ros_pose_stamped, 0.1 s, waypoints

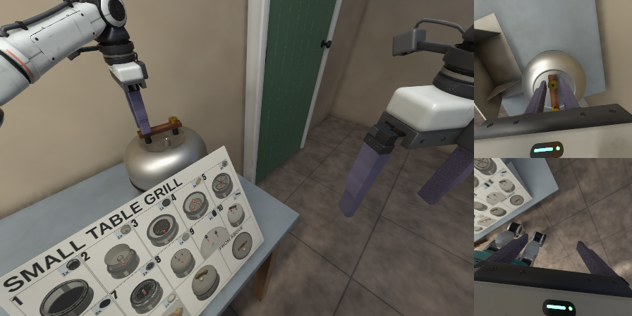R 370 -200 312, 0 0 -100, 26 -97 0, 128. L 611 316 269, 0 0 -100, 73 68 0, 34. Base. Camera 155 9 551, 77 8 -63, 10 -99 0
right_pose: {position: {x: 0.3696, y: -0.2004, z: 0.3123}, orientation: {x: 0.992, y: 0.130, z: 0.000, w: 0.001}}
right_gripper: {position: 0.1280}
left_pose: {position: {x: 0.6105, y: 0.3163, z: 0.2688}, orientation: {x: -0.397, y: -0.918, z: 0.001, w: 0.002}}
left_gripper: {position: 0.0341}
base: {forward: 0.0000, left: 0.0000, turn_left: 0.000}

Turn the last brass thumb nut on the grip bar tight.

right_pose: {position: {x: 0.3695, y: -0.2004, z: 0.3124}, orientation: {x: 0.992, y: 0.126, z: -0.001, w: 0.003}}
left_pose: {position: {x: 0.6105, y: 0.3163, z: 0.2691}, orientation: {x: -0.401, y: -0.916, z: 0.001, w: 0.001}}
left_gripper: {position: 0.0161}
base: {forward: 0.0000, left: 0.0001, turn_left: 0.000}
